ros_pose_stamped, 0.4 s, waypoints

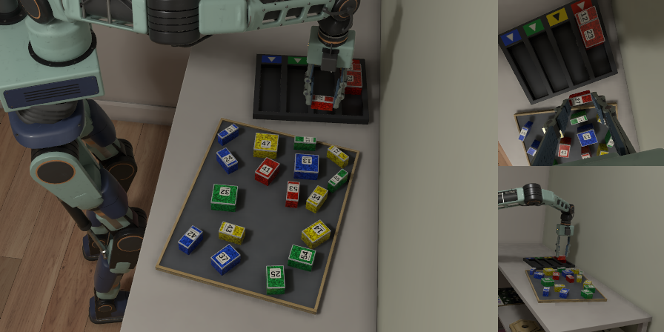R 583 -206 105, -1 0 -100, 92 -39 -1, 49. Base. Camera 113 -1249 1288, 17 59 -79, 97 -25 2
pose: {position: {x: 0.5828, y: -0.2063, z: 0.1049}, orientation: {x: -0.834, y: -0.551, z: 0.004, w: 0.002}}
gripper: {position: 0.0491}
base: {forward: 0.0000, left: 0.0000, turn_left: 0.000}

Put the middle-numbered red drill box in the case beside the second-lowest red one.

pose: {position: {x: 0.6745, y: -0.1509, z: 0.0962}, orientation: {x: -0.811, y: -0.585, z: 0.001, w: -0.001}}
gripper: {position: 0.0433}
base: {forward: 0.0000, left: 0.0001, turn_left: 0.000}
